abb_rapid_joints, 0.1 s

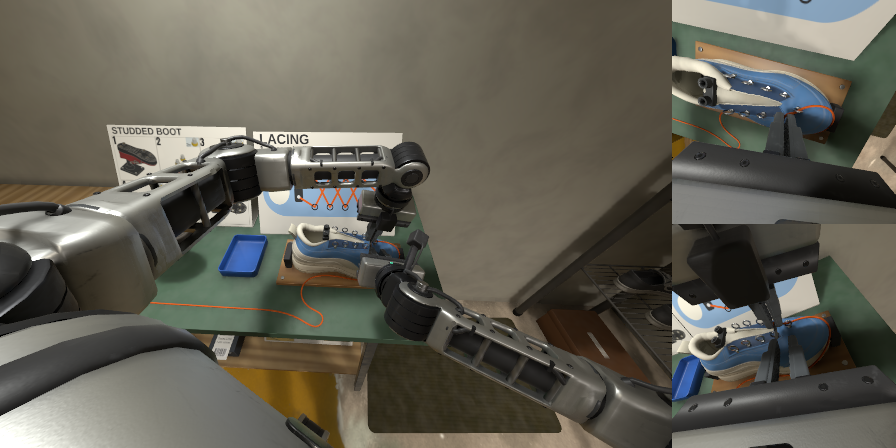R joints 51 14 -89 107 -4 -66 83, 437 109 121, 73 45 -51, 43 -89 -18, 13. L joints 73 26 -81 88 68 -100 86, 479 141 126, 2 21 -98, 44 -88 -18, 4. Torso joints 456. Base. Head 28 45. Camera 112 39 532, 63 34 -70, 48 -88 0
T_ROB_R: MoveAbsJ [50.7,13.8,-88.6,107.1,-3.5,-66.1,83.0], vmax, fine, tool0;
T_ROB_R: g_MoveTo 13.4;
T_ROB_L: MoveAbsJ [73.0,26.5,-81.1,87.8,67.5,-100.4,85.7], vmax, fine, tool0;
T_ROB_L: g_MoveTo 3.7;
Set_torso [455.7];
Set_base [0.0,0.0,0.0];
Set_head [28.5,44.7];

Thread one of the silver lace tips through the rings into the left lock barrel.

T_ROB_R: MoveAbsJ [46.9,12.9,-90.6,106.3,-15.7,-65.7,87.8], vmax, fine, tool0;
T_ROB_L: MoveAbsJ [74.4,29.0,-84.5,94.5,60.6,-99.9,90.2], vmax, fine, tool0;
T_ROB_L: g_MoveTo 0.0;
